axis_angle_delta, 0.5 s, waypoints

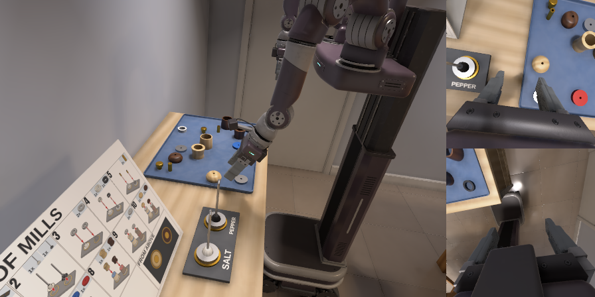R 266 -211 1064, 0 0 -100, 0 -100 0, 94. L 392 414 940, 49 -1 -87, -2 -100 0, 63. Base. Camera 347 1103 1431, 9 -85 -52, -98 -16 8

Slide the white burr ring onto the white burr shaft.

right position: -0.1 0.0 0.0; rotation: 0.95 -0.30 0.03 0.1
left position: 7.5 -10.7 -0.5; rotation: -0.05 -0.01 -1.00 8.2
base: 0.0 0.0 0.0
